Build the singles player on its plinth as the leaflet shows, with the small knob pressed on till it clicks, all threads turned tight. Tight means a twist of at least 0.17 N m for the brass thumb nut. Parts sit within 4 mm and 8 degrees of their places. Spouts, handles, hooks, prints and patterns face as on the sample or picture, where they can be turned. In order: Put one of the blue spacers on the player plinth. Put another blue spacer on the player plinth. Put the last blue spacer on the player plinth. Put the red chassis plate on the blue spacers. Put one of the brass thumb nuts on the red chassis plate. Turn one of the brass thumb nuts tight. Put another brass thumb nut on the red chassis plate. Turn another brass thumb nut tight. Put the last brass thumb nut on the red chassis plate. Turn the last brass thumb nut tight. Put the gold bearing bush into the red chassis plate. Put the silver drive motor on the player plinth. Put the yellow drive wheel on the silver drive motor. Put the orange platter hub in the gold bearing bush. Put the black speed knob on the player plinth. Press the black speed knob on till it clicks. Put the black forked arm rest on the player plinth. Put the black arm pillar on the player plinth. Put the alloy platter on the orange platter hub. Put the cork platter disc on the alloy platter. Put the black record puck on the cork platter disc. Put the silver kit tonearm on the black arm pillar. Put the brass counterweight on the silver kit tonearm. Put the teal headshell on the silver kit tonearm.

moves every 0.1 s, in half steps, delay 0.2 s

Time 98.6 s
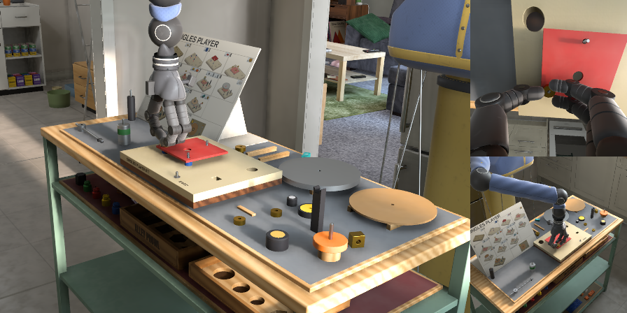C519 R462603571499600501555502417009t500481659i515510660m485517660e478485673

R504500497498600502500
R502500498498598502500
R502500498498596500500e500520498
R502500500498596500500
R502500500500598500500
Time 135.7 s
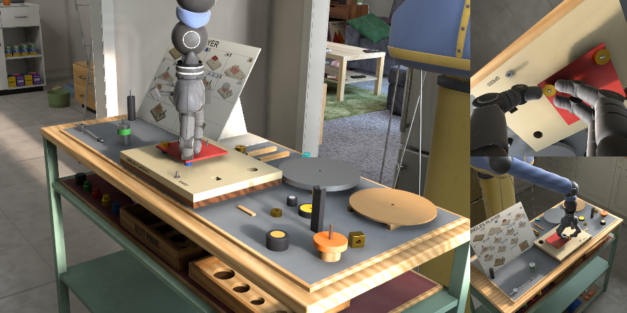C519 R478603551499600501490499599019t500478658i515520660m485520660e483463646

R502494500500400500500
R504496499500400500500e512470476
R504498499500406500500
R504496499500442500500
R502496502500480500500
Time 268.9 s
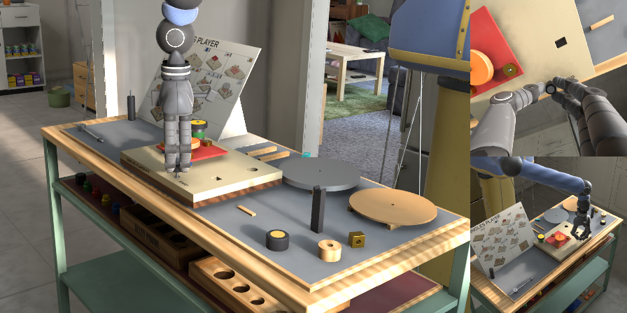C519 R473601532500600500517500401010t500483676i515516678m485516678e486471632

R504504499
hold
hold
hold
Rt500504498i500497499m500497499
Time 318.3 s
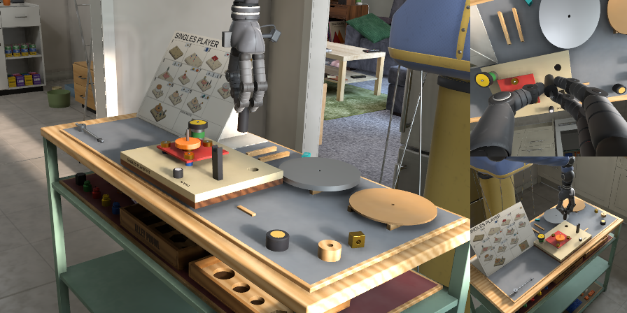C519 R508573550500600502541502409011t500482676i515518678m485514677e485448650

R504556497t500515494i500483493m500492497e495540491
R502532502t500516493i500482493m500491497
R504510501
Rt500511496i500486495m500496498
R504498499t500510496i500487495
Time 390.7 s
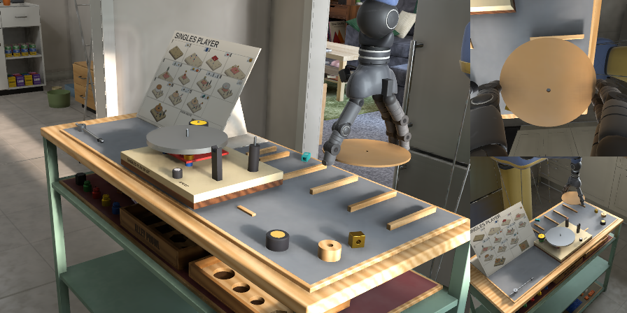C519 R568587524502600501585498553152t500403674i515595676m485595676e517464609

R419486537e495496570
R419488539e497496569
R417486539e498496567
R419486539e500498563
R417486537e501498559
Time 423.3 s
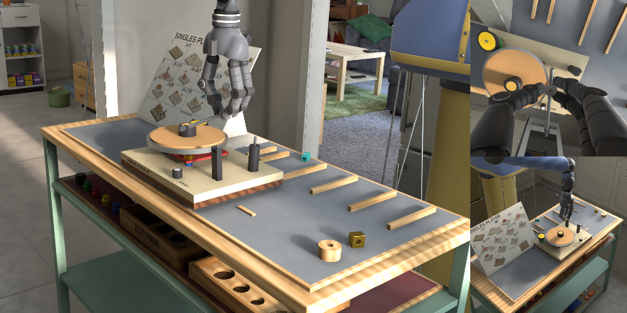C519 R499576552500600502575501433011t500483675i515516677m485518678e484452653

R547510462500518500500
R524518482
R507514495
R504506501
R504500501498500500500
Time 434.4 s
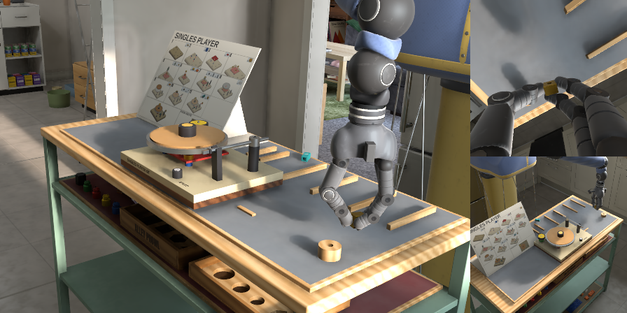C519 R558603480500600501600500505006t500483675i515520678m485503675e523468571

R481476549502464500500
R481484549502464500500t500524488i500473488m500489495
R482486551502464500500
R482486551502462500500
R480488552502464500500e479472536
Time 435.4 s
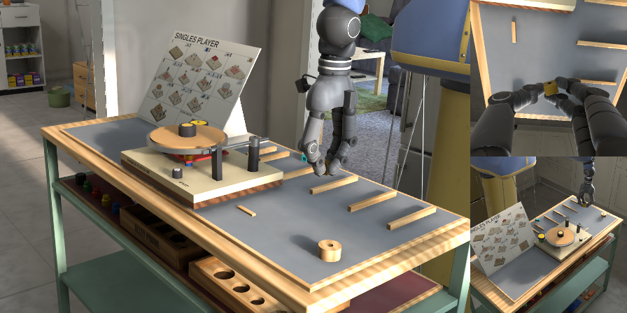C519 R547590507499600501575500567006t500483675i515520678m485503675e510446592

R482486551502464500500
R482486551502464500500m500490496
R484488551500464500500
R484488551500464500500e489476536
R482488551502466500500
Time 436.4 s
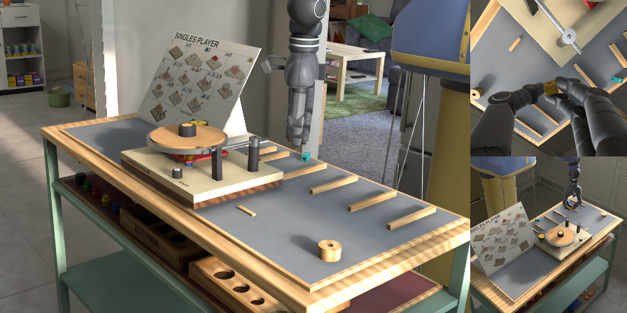C519 R535584536499600502515498599006t500483675i515520678m485502676e501434616

R483490549502466500500e470518557
R481500549500466500500i500472487m500491495e474516555
R483508547500468502500e479512546
R489520534500476502500e477532534
R493530521502484500500e473554524
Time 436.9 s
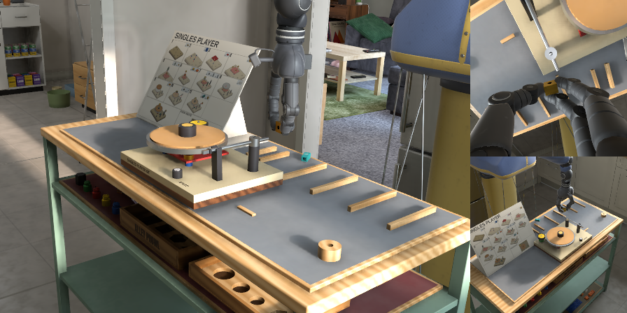C519 R529583550498600501481499598006t500483675i515520678m485502676e494435631

R497530509502492500500e479548511
R502524502e490530500
Re496512499
R504500501
hold
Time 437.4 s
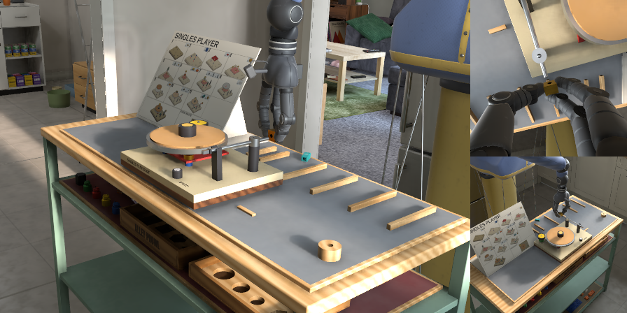C519 R527590555498600501468498595006t500483675i515520678m485503675e490444635

hold
Rm500492497
hold
hold
hold
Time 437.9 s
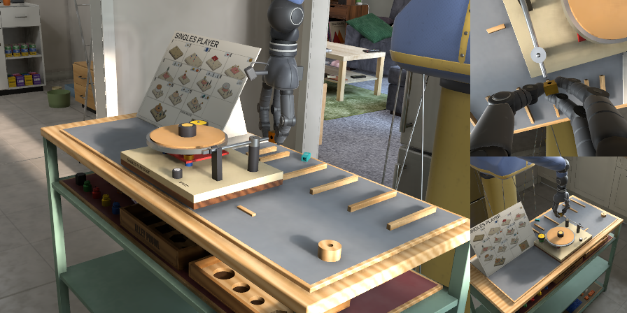C519 R527591555498600501468498595006t500483675i515520678m485503676e489444635

R501496494504498501500
R498494488510496502500
R496494484510496502500
R496496486507498503500
R493496491
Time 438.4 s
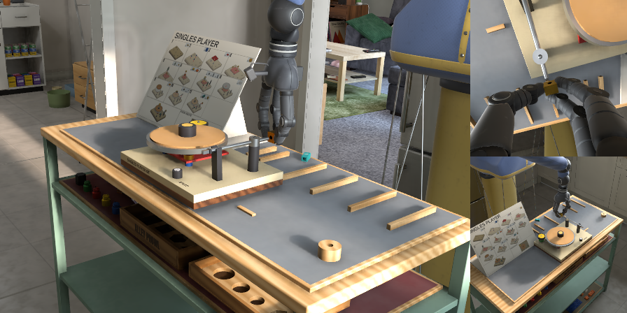C519 R526590554497600505467494594006t500483675i515520678m485503676e491443631

R493496493
R491496491
R492498489
R492498489t500524489i500471486
R493498491
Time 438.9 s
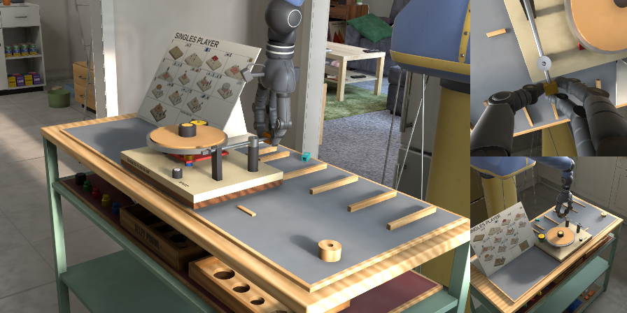C519 R523590552496600508466491594006t500483675i515520678m485503676e492443628

R495496495
hold
R500498498
hold
hold
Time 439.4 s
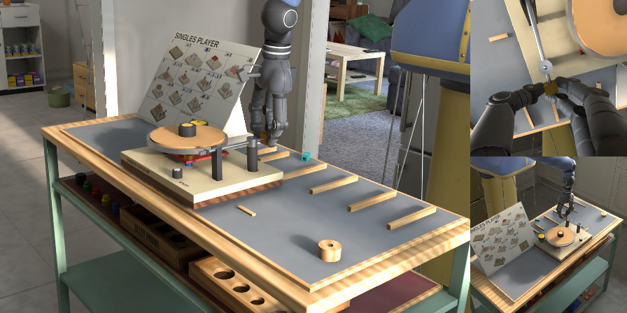C519 R522590550496600508466491594006t500483675i515520678m485503676e492443627

Rt500518492i500477490m500494497
R504498499t500506498i500492497m500498499
Rt500499500i500501500m500501500
R502498500500498500500t500498500i500502500m500502500
R502498500t500497500i500502500m500503500
R504498499500502500500t500496500i500503500m500505500
R509498507498506498500t500491500i500508499m500521501
R516498514493510497500t500494500i500508499m500525501
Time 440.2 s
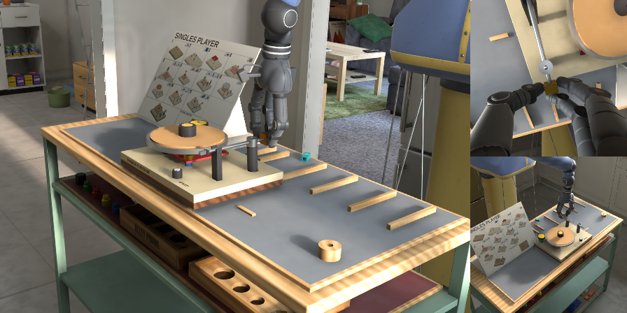C519 R522590550496600508465491593011t500480676i515523678m485505676e492443627

R521498519493512497500t500496501i500504500m500518502e487506532
R523498519493512497500i500498500m500506501
R523498515493512497500i500495501m500499501
R516498512495510497500i500496500
R511498506498506498500
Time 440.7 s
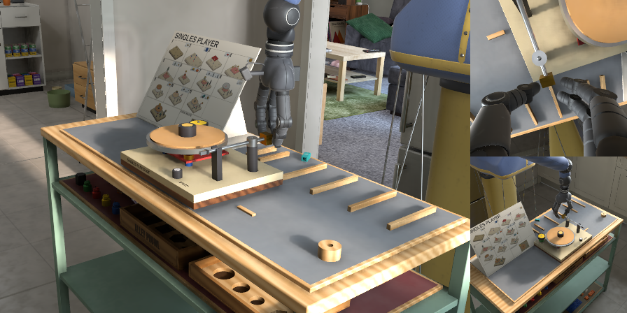C519 R526590553499600503474497596034t500473677i515530678m485528678e490444634

hold
hold
R502498500
Rt500505500i500496500m500496500
Rt500511500i500488500m500489500
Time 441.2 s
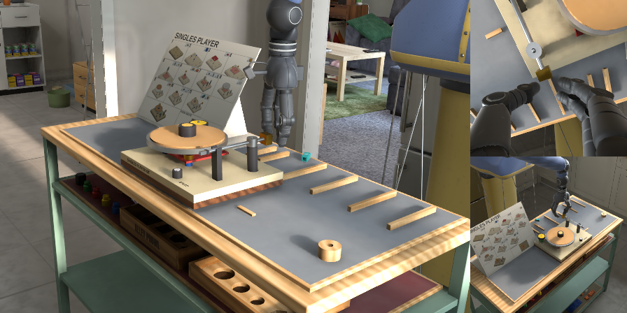C519 R528590555500600501479499598031t500473677i515526678m485526678e489445637

Rt500503499i500498500m500497499
Rt500513495i500490497m500489496
Rt500504500i500495500m500495500
Rt500511497i500491498m500492498
Rt500497503i500501502m500502502
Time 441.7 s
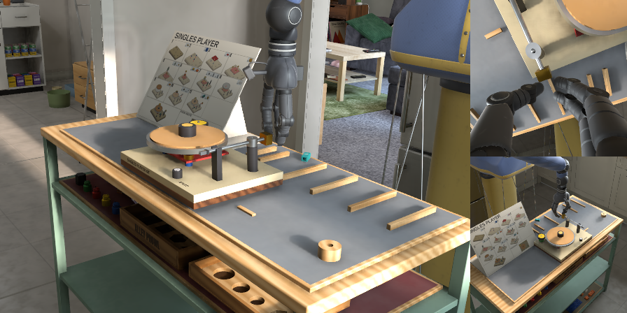C519 R527590555500600501479499598015t500481675i515519677m485518677e489445637

Rt500503499i500497499m500497499
Rt500511495i500490496m500490497
Rt500498501i500501501m500501501
Ri500504502
R497498494
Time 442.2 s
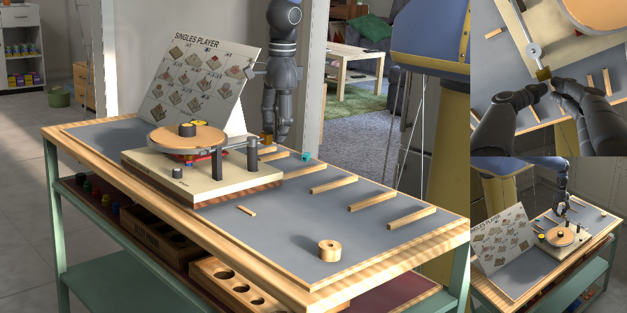C519 R527590555500600501478499598000t500490674i515510676m485510676e489445637

R490498489
R488498488
R488496490
R488496488
R484496486i500496499
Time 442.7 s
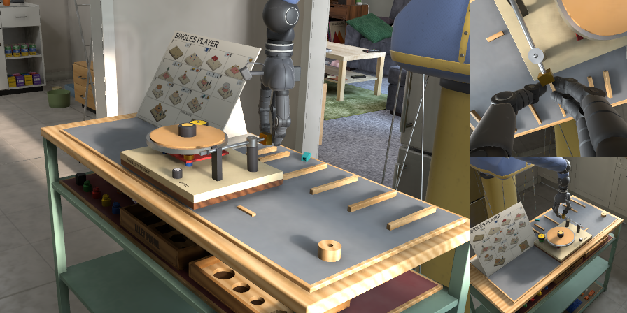C519 R526591553500600501478499598008t500485676i515516678m485514678e489446636

R483498484i500493498
R485498484t500501500i500490497
Ri500488496
R499496496t500503499i500487496
Ri500486496
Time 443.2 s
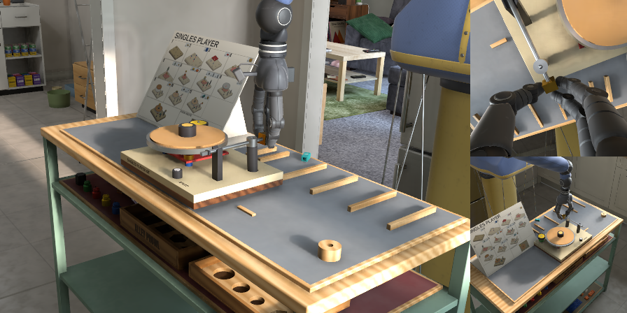C519 R522591551500600501479499598014t500482677i515522680m485514678e489446635

Rt500504498i500485495
Rt500505498i500485495
Rt500506498i500484494
Ri500483494
Rt500507498i500482493
Rm500512500
Ri500482493m500513500
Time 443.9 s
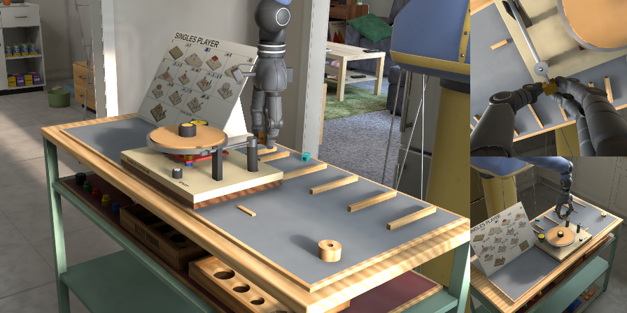C519 R521591550500600501479499598014t500481677i515520680m485514678e489446635

Rm500514500
hold
hold
hold
hold
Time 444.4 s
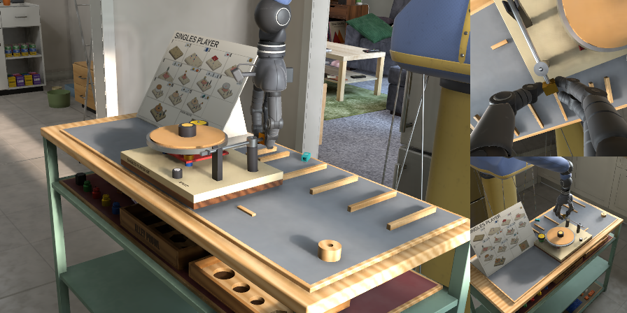C519 R521591550500600501479499598021t500481677i515520680m485530678e489446635

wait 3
R497496494
R495496493
R493496491
R493496491
hold
hold
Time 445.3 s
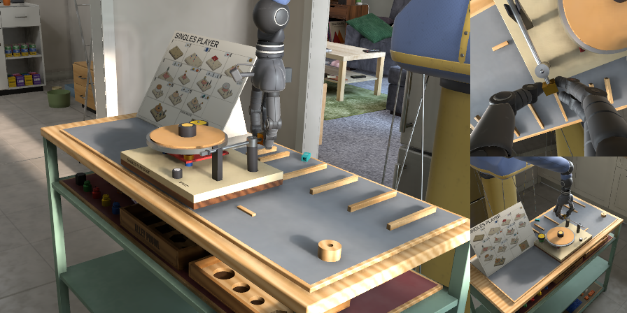C519 R520591549500600501479499598022t500481677i515520680m485531678e489446635

hold
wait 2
R497496492
R492496489
R490496489e503498493
R492496489
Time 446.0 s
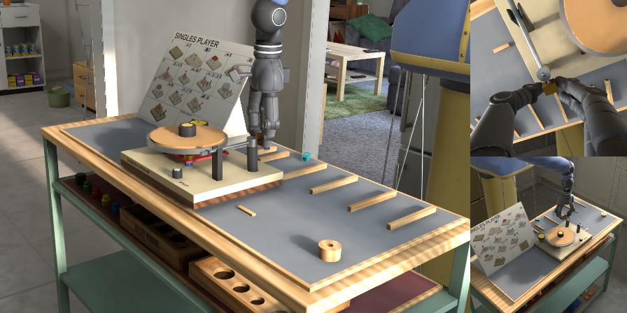C519 R519591548500600501478499598022t500481677i515520680m485531678e489447635

hold
hold
R497496496
hold
hold
R504496501
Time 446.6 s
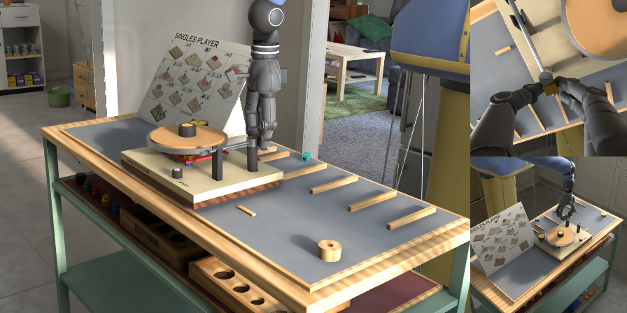C519 R518591547500600501478499598021t500482677i515520680m485531678e489446634

R509496507
hold
R507496503
hold
hold
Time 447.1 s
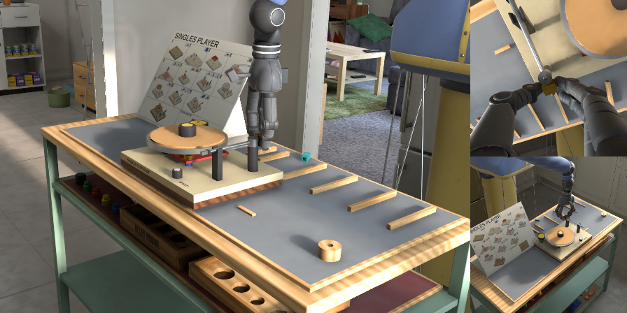C519 R519591548500600501478499598022t500480678i515519679m485531678e489446634

hold
Rt500504499i500491497
Rt500501500i500500501
Rt500499500i500502500m500502500
Rt500497499i500503499m500503500
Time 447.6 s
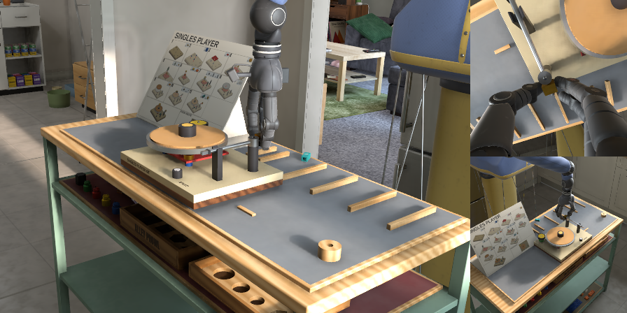C519 R519590548500600501478499598023t500480678i515519680m485531678e489446634

Rt500496499i500503499m500505500
Rt500491499i500508499m500505500
Rt500494499i500506499m500501500
Rt500497499i500503499m500498500
R502496500t500501500m500495500
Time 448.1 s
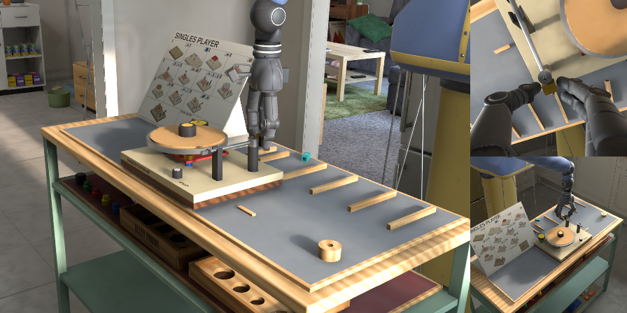C519 R519590548500600501478499598036t500473677i515526679m485536678e489446635

Rt500501500i500499500m500494500
R504484499m500493500
R504462499
R509442507500494500500
R517430522500486500500m500498500
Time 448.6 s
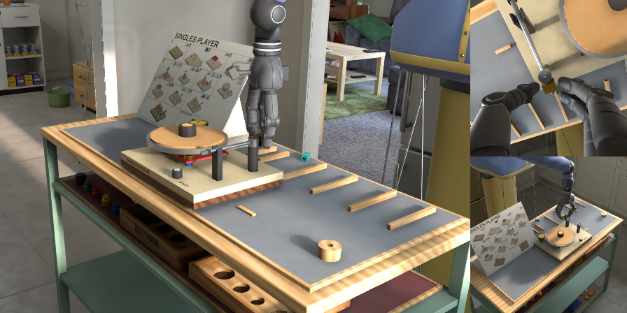C519 R519588548500600501479499598033t500472677i515526678m485529678e489445635

R528446538500476500500e505458536
R536482549500468500500
R541508554502464500500
R541518556502464500500
R539518557500464500500
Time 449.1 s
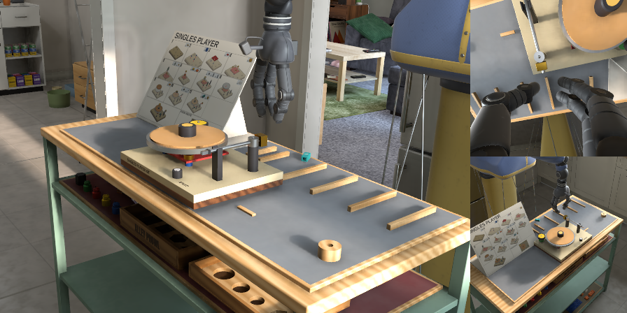C519 R525578557500600500459500591032t500472677i515526678m485526678e491435643

R541518558500462500500e494504525
R541516558502462500500e488520526
R541516556502464500500e477548536
R541518558502464498500
R541520558502464498500
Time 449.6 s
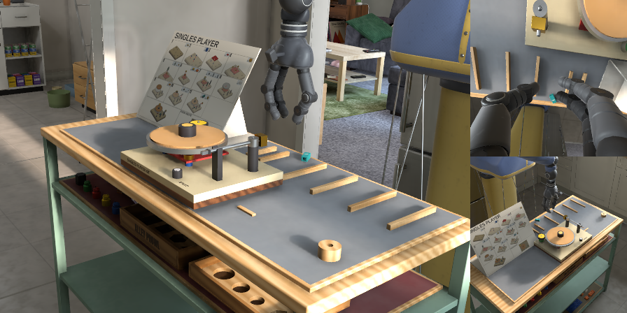C519 R535583573499600501430499571032t500472677i515526678m485526678e489437649

R541518556500464500500e486532528
R541520556500464500500e481554535
R538530551500468500500e481556531
R528544540502474500500
R518558524502484500500
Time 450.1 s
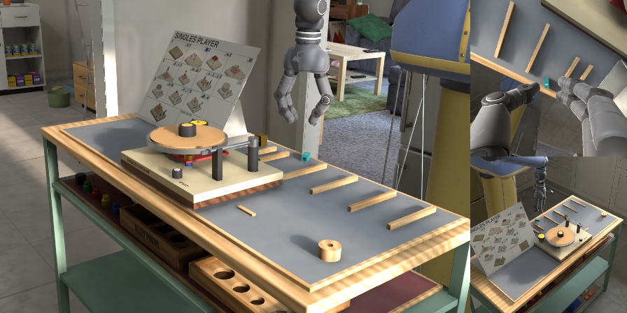C519 R546589589500600500410500543032t500472677i515526678m485526678e484448657

R510572511
R505564503500498500500
R502542500e491552507
R504520499e494536511
R504506501
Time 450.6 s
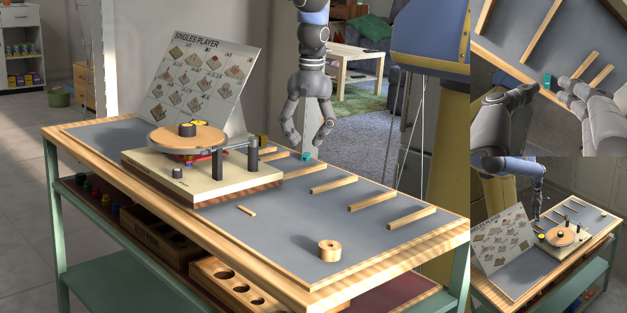C519 R549605594500600501406500533032t500472677i515526678m485526678e481463655

hold
hold
hold
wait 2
R506514499t500501500i500499500
R510530498500502500500t500505499i500496499m500497499
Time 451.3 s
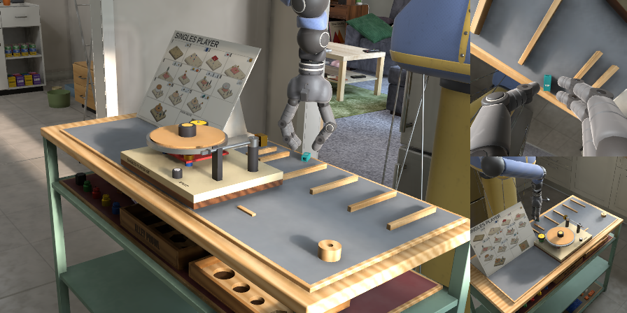C519 R549607594500600501406500534032t500472677i515526678m485526678e480467656

R508532499t500503500i500497500m500498500
R504524499t500506498i500495499m500495499
Rt500500501i500499500m500499500
Rt500499500i500501500
Rt500498501m500501501
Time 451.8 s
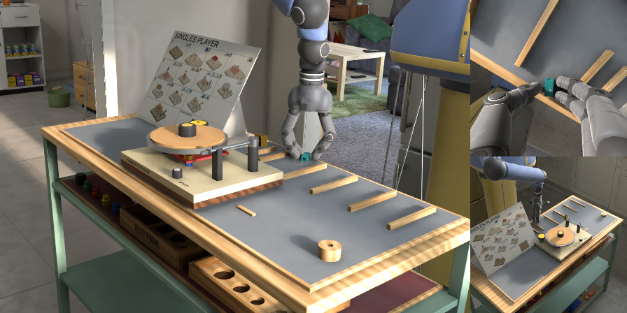C519 R550614593500600501406500534024t500476676i515523678m485523678e480473654

R504500499
Rt500497501i500501501
hold
Rt500502501i500497501m500497501
Rt500504500i500496500m500495500
R504500499i500495500m500495500
R504500499t500505500i500494500m500493500
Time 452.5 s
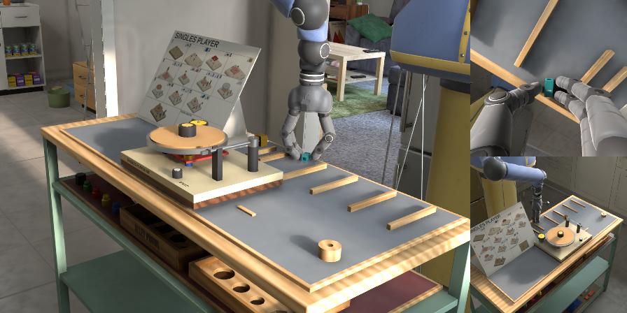C519 R550614593500600501406500534023t500477677i515523678m485522679e480473654

Rt500505500i500495500
Rt500505500i500495500m500493499
R506498499t500500499i500499500m500492499
R506486499t500499500m500495499
R504466499t500509497i500493497m500494497
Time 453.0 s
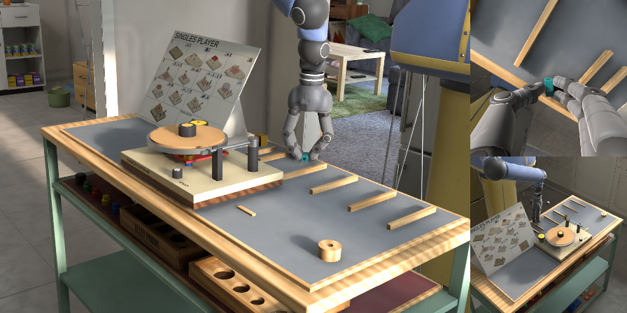C519 R549613594500600501406499534013t500483677i515517679m485520679e480472654

R502434500t500517493i500488495m500491495e503450522
R502412498500504500500t500522490i500484493m500486494e506430525
R494406489500514500500t500520491e509428529
R485416480500526500500e510438527
R480438475502534500500
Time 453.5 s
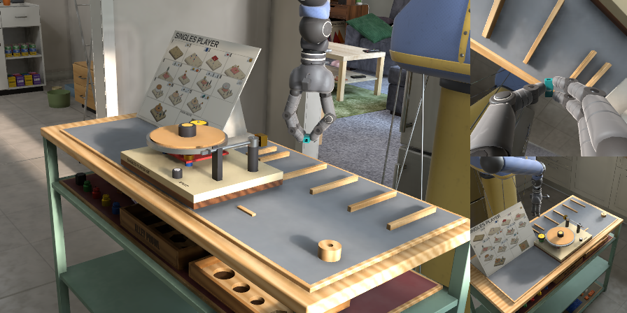C519 R549598593500600500407500537010t500484676i515516678m485518678e481462656

R478458473502536500500
R478474473500536500500
R477482471500538500500
R478486473500538502500
R480490473500538502500
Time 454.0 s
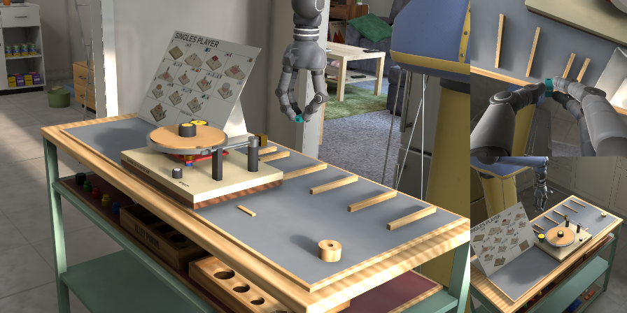C519 R543586586500600501423500564010t500484676i515516678m485518678e483451660

R480492473500536500500e500498502
R478492473500536500500
R480492473500536502500
R478492473498538502500
R478492473498538502500
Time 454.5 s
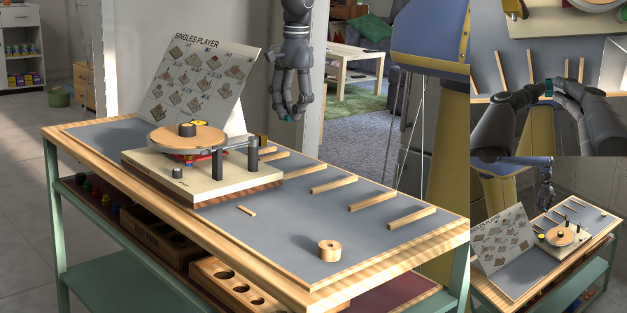C519 R536584579500600501451499587010t500484676i515516678m485518678e483450659

R478492475500538500500
R480492473500536500500e499504496
R480492473500536502500e499500494
R480492473500536502500e499502494
R480492473500536500500e499506496
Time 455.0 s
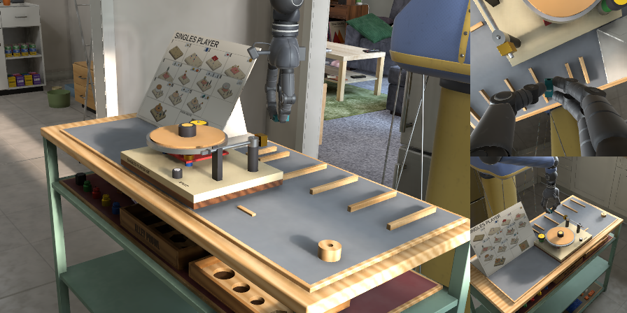C519 R529582572500600501484499599010t500484676i515516678m485518678e483451657

R478492473500538500500e498506498
R478492475500538502500e499508492
R478492475498536502500e501506492
R480492473498536502500
R480492473500536500500
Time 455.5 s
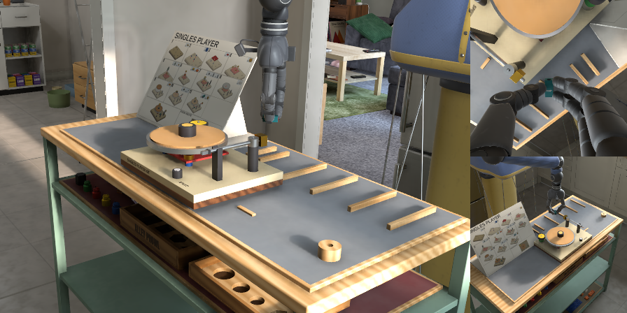C519 R523581564500600501520499598010t500484676i515516678m485518678e483451654

R478492473500538500500
R478492473500538502500
R478492473500538502500
R480492473498536500500
R480492475498536500500e501504492
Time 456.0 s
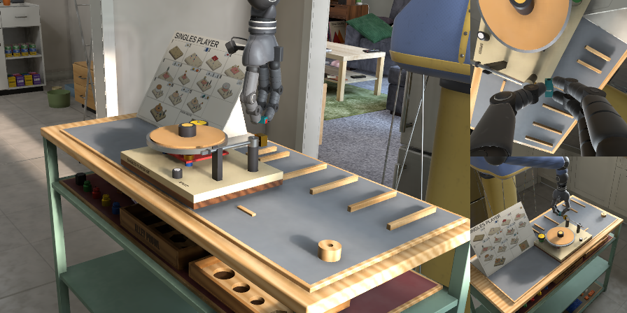C519 R516579557500600501553499585010t500484676i515516678m485518678e484452651

R478492475500538502500
R480492473500538502500
R480492473500536500500
R478492473500536500500
R478492473500538502500e503496483
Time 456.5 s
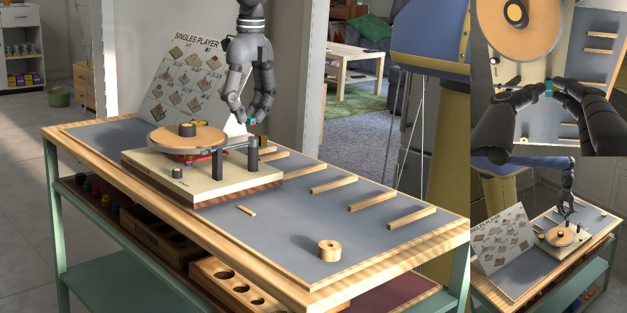C519 R509578550500600501579499561010t500484676i515516678m485518678e484454648

R480492473498536502500e510476476
R480490473498536502500e509480480
R480490473500538500500e505498481
R478492475500538500500i500483493m500486495
R476492475500536502500
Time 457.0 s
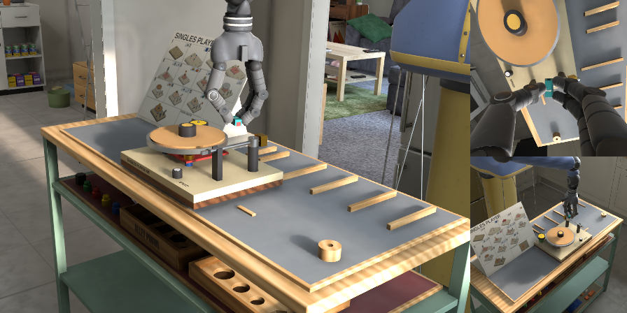C519 R503576542500600501595500530010t500484676i515516678m485518678e486451642

R478494475500536502500
R480492473498536500500
R480492473498536500500
R480490473500538502500e505508477
R480492473500538502500e513484468
